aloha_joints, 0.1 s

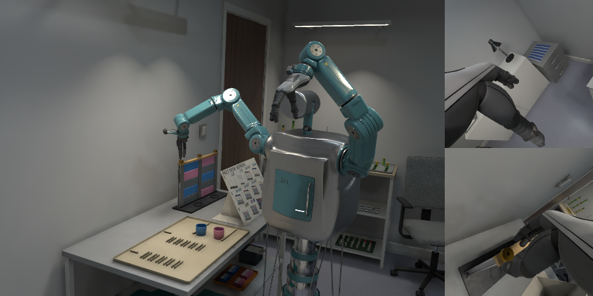R joints 18 134 -54 96 100 -74 119, 155 -712 304, 0 0 -100, -74 -67 0, 43, tips 15 18 124, 21 76 125, 4 75 125. L joints 131 26 -63 70 79 -115 42, 478 184 624, 0 0 -100, -100 0 0, 96, tips 15 12 123, 21 -106 124, 4 -106 125. Torso joints 348. Base. Camera 1499 912 750, -70 -69 -18, -70 71 4
[2.293, 0.447, -1.091, 1.225, 1.384, -2.008, 0.733, 1.00, 0.015, 0.012, 0.123, 0.021, -0.106, 0.124, 0.004, -0.106, 0.125, 0.323, 2.344, -0.946, 1.673, 1.738, -1.290, 2.071, 0.44, 0.015, 0.018, 0.124, 0.021, 0.076, 0.125, 0.004, 0.075, 0.125, 0.348, 0.000, 0.000, 0.000]

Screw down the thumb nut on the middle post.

[2.293, 0.446, -1.092, 1.224, 1.384, -2.008, 0.733, 1.00, 0.015, 0.012, 0.123, 0.021, -0.106, 0.124, 0.004, -0.106, 0.125, 0.331, 2.366, -0.928, 1.654, 1.759, -1.321, 2.033, 0.45, 0.014, 0.018, 0.124, 0.021, 0.076, 0.125, 0.004, 0.076, 0.125, 0.348, 0.000, 0.000, 0.000]
